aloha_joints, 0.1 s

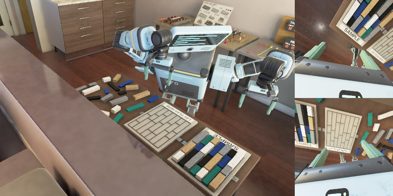R joints 162 13 -89 74 -57 108 -113, 490 -43 306, 0 0 -100, -1 -100 0, 106. L joints 18 125 37 95 125 -101 25, 453 412 260, 0 0 -100, 0 -100 0, 110. Torso joints 270. Base. Camera 1373 210 842, -77 -26 -58, -36 93 6
[0.310, 2.179, 0.653, 1.654, 2.180, -1.759, 0.436, 1.00, 2.831, 0.224, -1.550, 1.283, -0.999, 1.884, -1.978, 0.96, 0.270, 0.000, 0.000, 0.000]

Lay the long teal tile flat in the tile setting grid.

[0.310, 2.179, 0.653, 1.654, 2.180, -1.759, 0.436, 1.00, 2.803, 0.342, -1.561, 1.499, -1.000, 1.813, -1.835, 0.60, 0.270, 0.000, 0.000, 0.000]
